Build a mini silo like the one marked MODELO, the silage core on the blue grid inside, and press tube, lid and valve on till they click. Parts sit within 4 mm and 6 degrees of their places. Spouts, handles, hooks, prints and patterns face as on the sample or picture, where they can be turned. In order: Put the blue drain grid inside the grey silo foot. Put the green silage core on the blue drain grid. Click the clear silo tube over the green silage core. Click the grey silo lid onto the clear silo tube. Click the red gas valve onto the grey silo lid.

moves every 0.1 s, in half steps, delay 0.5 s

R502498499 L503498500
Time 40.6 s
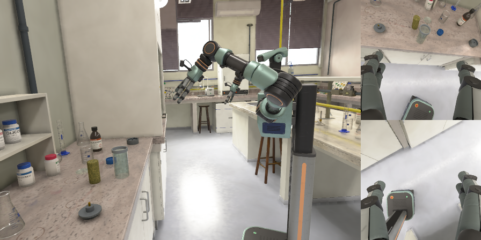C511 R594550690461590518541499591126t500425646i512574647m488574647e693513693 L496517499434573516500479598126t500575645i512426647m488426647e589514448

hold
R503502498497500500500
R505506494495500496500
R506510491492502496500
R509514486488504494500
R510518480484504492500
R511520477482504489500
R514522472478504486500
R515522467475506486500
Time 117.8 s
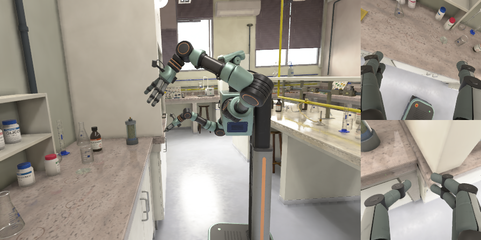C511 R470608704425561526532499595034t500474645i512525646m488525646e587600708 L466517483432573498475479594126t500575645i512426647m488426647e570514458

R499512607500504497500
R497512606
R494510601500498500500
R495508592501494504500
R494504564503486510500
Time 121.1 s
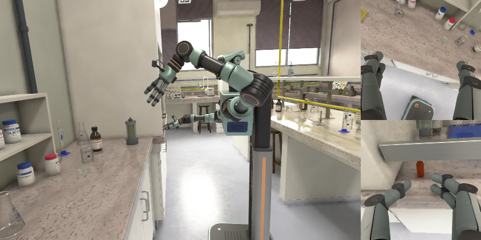C511 R456615753405529489488500599034t500474645i512525646m488525646e578589717 L466517483432573498474479594126t500575645i512426647m488426647e570514458

R483498497t500509501i500490501m500490501
Rt500507500i500492500m500492500
R499498498t500513495i500490496m500490496
Rt500525486i500481491m500481491
Rt500533479i500474487m500475487
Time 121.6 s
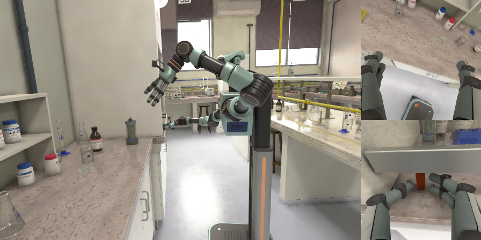C511 R447616751405527487487500599024t500479645i512521646m488521646e567592713 L466517483432573498474479594126t500575645i512426647m488426647e570514458

R503498500t500531480
R511494502t500532480i500472486m500474487
R525492504t500532479i500471485m500474486
R544490506
R556490506500504497500
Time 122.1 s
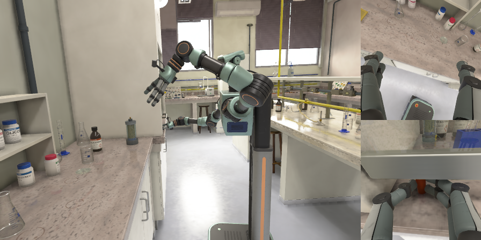C511 R446616751405527488487500599010t500487645i512514646m488513646e566592712 L466517483432573498475479594126t500575645i512426647m488426647e570514458

R553488501499510486500
R543488494498516477500
R532486489498520474500
R525488490500520476500
R522488486497520475500
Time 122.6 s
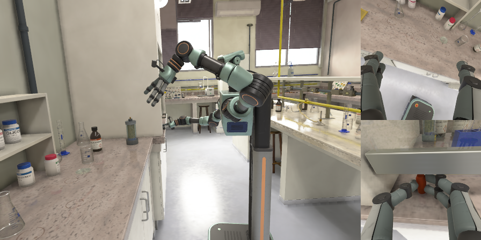C511 R452615752405528488488500599009t500487644i512514646m488513646e576590716 L466517483432573498475479594126t500575645i512426647m488426647e570514458

R523488481497522475500
R524488465498524474500
R524490445498524477500
R525492425499520481500
R519496407500516490500
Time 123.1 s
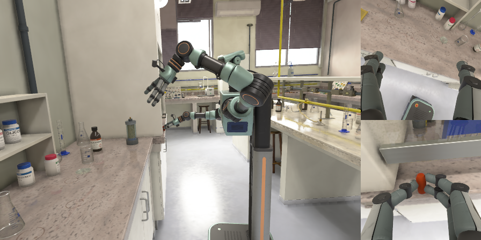C511 R462612751412547503504501600009t500488644i512514646m488513646e589578723 L466517483432573498474479594126t500575645i512426647m488426647e570514458

R514500396499512496500
R510498394498508501500
R502492397500506503500
R494484396500504503500
R481472402499500506500
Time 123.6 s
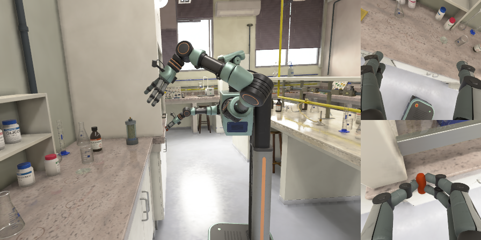C511 R468611734425564519524500597009t500488644i512514646m488513646e591573725 L466517483432573498474479594126t500575645i512426647m488426647e570514458

R467462407501496509500
R452452421501494512500
R443446435502492513500
R435440448502488516500
R432436458502486516500
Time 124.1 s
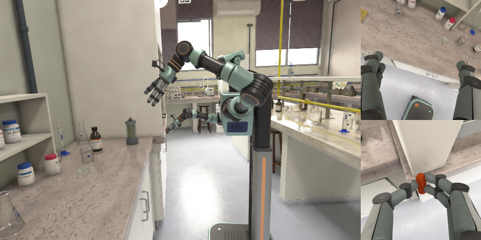C511 R468609709425563522529501596009t500488644i512514646m488513646e584600708 L466517483432573498474479594126t500575645i512426647m488426647e570514458

R433432465502486516500
R431432466502486516500
R431434466502488516500
R430432464502488516500
R431434466502486516500
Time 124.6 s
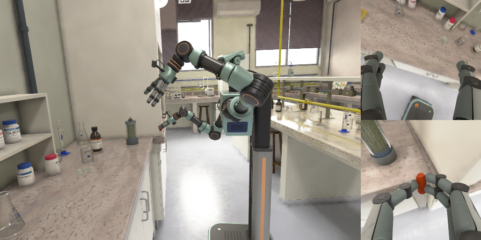C511 R451593689416552516520502598009t500488644i512514646m488513646e561613683 L466517483432573498474479594126t500575645i512426647m488426647e570514458

R431432466503486518500
R431434466502486516500
R425438465502488516500
R425450468502490513500
R426464470501494509500t500532480i500470484
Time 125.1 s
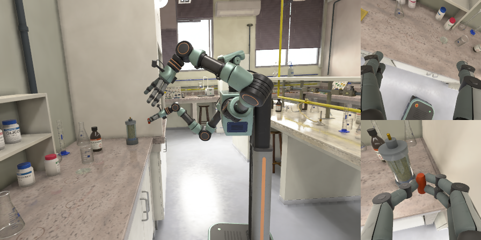C511 R433577680409541507509502600009t500488644i512514646m488513646e541608671 L466517483432573498474479594126t500575645i512426647m488426647e570514458

R439480477501496504500
R458492486
R479496495
R496498501
hold
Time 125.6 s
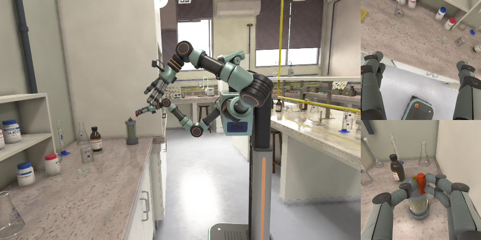C511 R412561671404529498498501600009t500488644i512514646m488513646e526596662 L466517483432573498474479594126t500575645i512426647m488426647e570514458

hold
hold
hold
hold
R504498505
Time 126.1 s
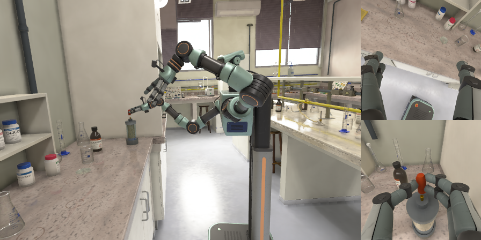C511 R404560668404527497496500600009t500487644i512514646m488513646e522592660 L466517483432573498475479594126t500575645i512426647m488426647e570514458

hold
hold
R502498503
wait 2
R506500501497500500500
R506502498496500498500
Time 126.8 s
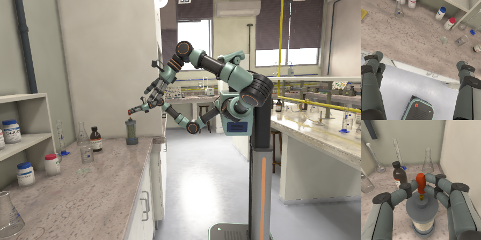C511 R404560668404527497497500600009t500487644i512514646m488513646e522592661 L466517483432573498475479594126t500575645i512426647m488426647e570514458

R504506499
R504510499
R504514502
R504514502
R504514502499500498500
R503514500
R501514502
